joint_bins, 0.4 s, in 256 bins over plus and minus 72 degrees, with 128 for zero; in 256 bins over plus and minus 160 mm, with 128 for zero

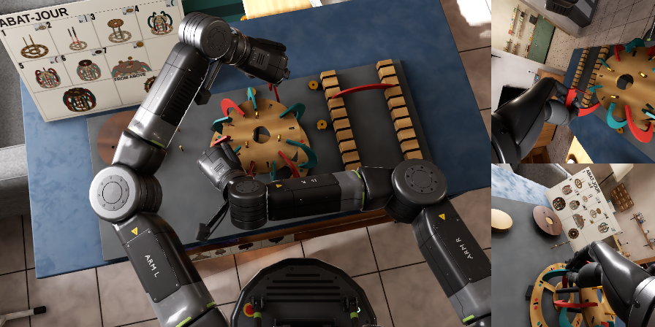R joints 76 -16 -86 84 32 -81 55, 398 257 169, 22 -8 -97, 74 67 11, 0, tips 15 40 125, 24 54 126, 6 55 125, -10 42 56, -22 41 51. L joints 87 35 -72 67 113 -78 -84, 578 150 268, 32 -11 -94, 32 95 0, 0, tips 15 -42 123, 24 -51 125, 5 -54 125, -10 -43 56, -22 -42 51. Torso joints 323. Base. Camera 138 190 1165, 27 1 -96, 0 -100 -1

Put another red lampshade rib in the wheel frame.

126 125 127 124 126 124 132 0 128 128 128 128 128 128 128 128 128 128 128 128 128 128 128 128 128 128 128 128 128 128 0 128 128 128 128 128 128 128 128 128 128 128 128 128 128 128 128 128 128 128
